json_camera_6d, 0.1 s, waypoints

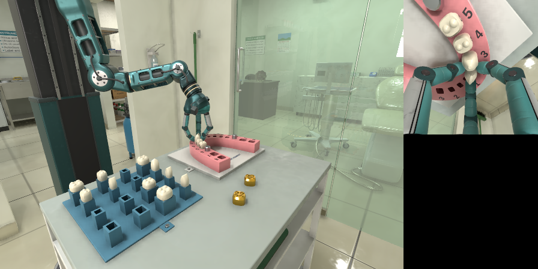R -14 8 789, 3 94 33, -83 -16 53, 21, tips 0 -19 152, 16 9 153, -16 9 152. Base. Camera 321, -2 -95 -32
{"arm": {"position": [-0.014, 0.008, 0.789], "rotation": [-0.558, 0.286, -0.779, -0.829, -0.163, 0.534], "gripper": 0.021, "thumb": [0.000, -0.019, 0.152], "index": [0.016, 0.009, 0.153], "middle": [-0.016, 0.009, 0.152]}, "base": [0.000, 0.000, 0.000]}

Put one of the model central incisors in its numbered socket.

{"arm": {"position": [-0.014, 0.000, 0.786], "rotation": [-0.558, 0.286, -0.779, -0.829, -0.163, 0.535], "gripper": 0.024, "thumb": [0.000, -0.019, 0.152], "index": [0.018, 0.010, 0.153], "middle": [-0.018, 0.010, 0.152]}, "base": [0.000, 0.000, 0.000]}
